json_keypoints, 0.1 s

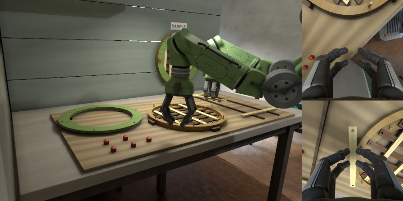R 401 -397 83, 0 0 -100, 46 89 -1, 12, tips 18 -13 146, 18 15 146, -18 14 146, -18 -14 146. L 587 4 91, 0 0 -100, -97 25 0, 24, tips 18 20 147, 18 -20 146, -18 -19 146, -18 20 146. Base. Camera 636 739 350, 6 -97 -25, -100 -7 3
{"right": {"points": [401.1, -396.9, 202.6, 393.3, -411.6, 82.7, 408.2, -383.2, 82.5], "thumb": [18.4, -13.0, 146.3], "index": [18.4, 15.1, 145.8], "middle": [-18.4, 14.2, 146.2], "ring": [-18.4, -13.9, 145.9]}, "left": {"points": [587.3, 3.7, 211.1, 566.1, 9.3, 91.1, 608.3, -1.7, 91.1], "thumb": [18.4, 19.8, 146.8], "index": [18.4, -19.7, 146.4], "middle": [-18.4, -19.4, 146.2], "ring": [-18.4, 19.8, 146.3]}, "base": [0.0, 0.0, 0.000]}

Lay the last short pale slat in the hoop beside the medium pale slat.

{"right": {"points": [415.7, -360.5, 202.7, 409.1, -368.9, 82.7, 421.2, -353.0, 82.6], "thumb": [18.3, 4.1, 138.1], "index": [18.4, -9.4, 134.6], "middle": [-18.4, -10.3, 134.1], "ring": [-18.4, 8.1, 134.9]}, "left": {"points": [587.4, 3.7, 211.0, 566.2, 9.3, 91.0, 608.4, -1.7, 91.0], "thumb": [18.4, 20.3, 146.6], "index": [18.4, -19.4, 146.3], "middle": [-18.4, -19.3, 146.3], "ring": [-18.4, 20.4, 146.3]}, "base": [0.0, -0.1, 0.000]}
